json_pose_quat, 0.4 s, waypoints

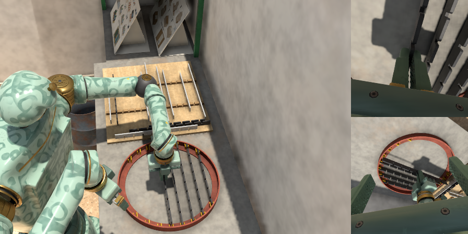R 370 -129 311, 10 26 -96, -89 45 3, 110. L 478 119 56, 0 0 -100, 94 34 0, 5. Base. Camera 612 -595 1176, -9 67 -74, 98 17 3
{"right": {"position": [0.370, -0.129, 0.311], "rotation": [0.110, -0.518, 0.844, 0.087], "gripper": 0.110}, "left": {"position": [0.478, 0.119, 0.056], "rotation": [0.002, 0.575, 0.818, 0.000], "gripper": 0.005}, "base": [0.000, 0.000, 0.000]}

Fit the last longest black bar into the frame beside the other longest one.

{"right": {"position": [0.369, -0.129, 0.311]}, "left": {"position": [0.479, 0.119, 0.053], "rotation": [-0.004, 0.579, 0.816, -0.002], "gripper": 0.000}}
